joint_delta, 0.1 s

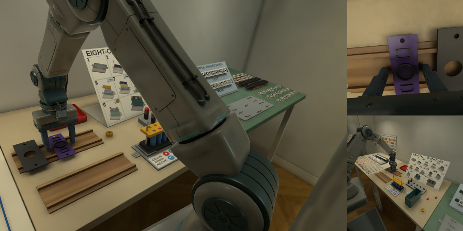R joints -24 42 -8 95 8 43 4, 580 170 825, 0 0 -100, -14 99 0, 64. Torso joints 471. Camera -66 250 1282, 68 -55 -48, -58 -81 12

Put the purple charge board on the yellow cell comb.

R501501500498500501500474
